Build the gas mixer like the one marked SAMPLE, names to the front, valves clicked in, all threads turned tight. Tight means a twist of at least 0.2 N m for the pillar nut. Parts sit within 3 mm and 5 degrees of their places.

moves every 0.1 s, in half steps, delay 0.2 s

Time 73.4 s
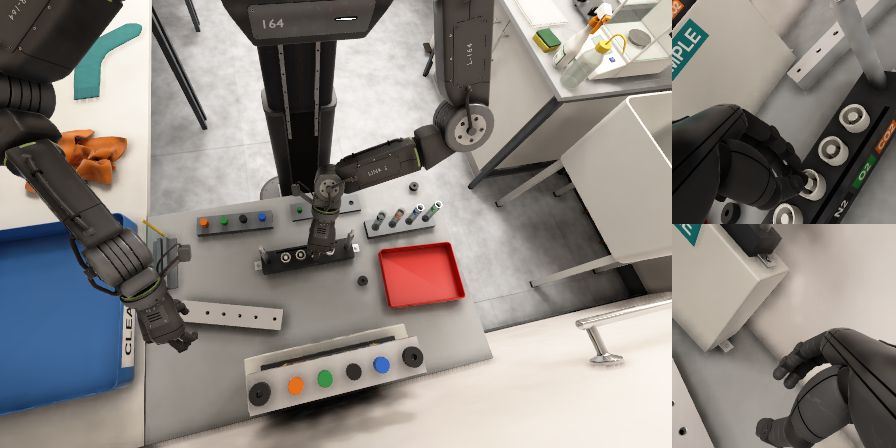C569 R440665255501600500538500407036t512515604i520564606m506564605r492534555l482533550e386598332 L501696304500600497513503599004t513469604i520452605m505451605r491465547l482465543e571622350

hold
L501502504496500499500
L501506504492500497500
L501510504t499490497r500499499
L503512504
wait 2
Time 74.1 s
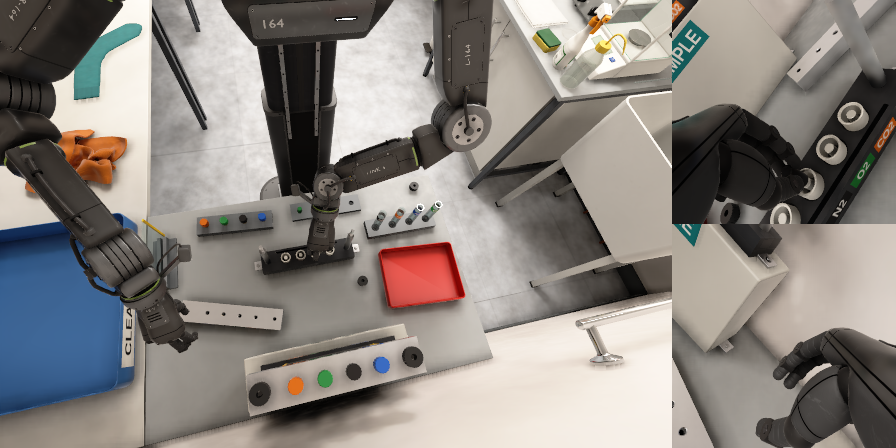C569 R440665255501600500538500407036t512515604i520564606m506564605r492534555l482533550e386598331 L501697304501600494514506599004t513469604i520452605m505451605r491465547l482465543e570623351

L500502502
hold
hold
L500498502
hold
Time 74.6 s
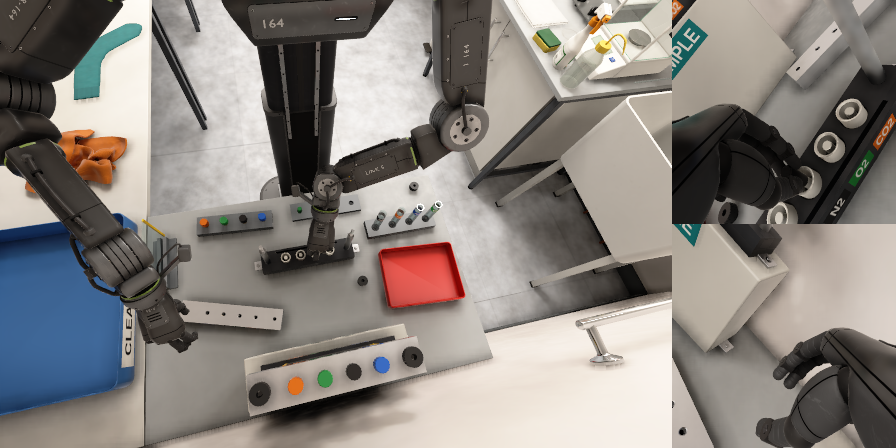C569 R440665255501600500538500407036t512515604i520564606m506564605r492534555l482533550e386598331 L501698305501600493514507599004t512469604i520453605m505451605r491464547l482465543e570623351

hold
L502500502t501489496
hold
hold
Lt501490497
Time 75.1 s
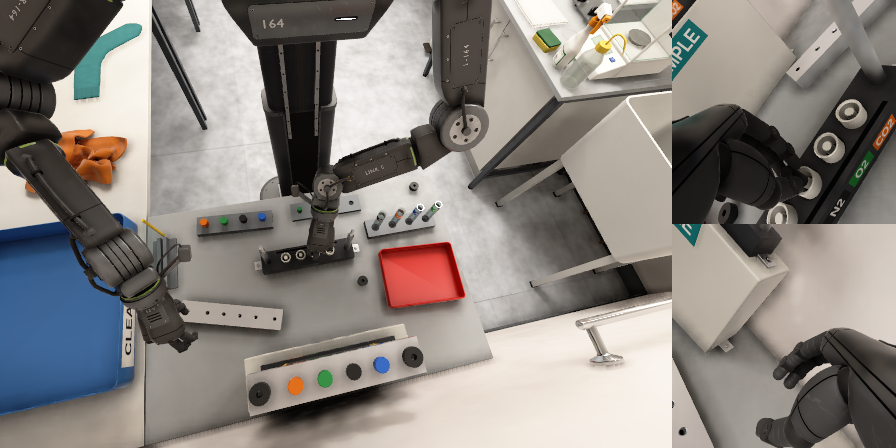C569 R440665255501600500538500407036t512515604i520564606m506564605r492534555l482533550e386598331 L501698304501600493514507599004t512469604i520453605m505451605r491464547l482465543e570623351

Lt500496499i499502500m500503499
Lt500501500i500499500m500499500
Lt500501500
Lt500501500i500498500m500498500
Lt500502500i500498500m500498500
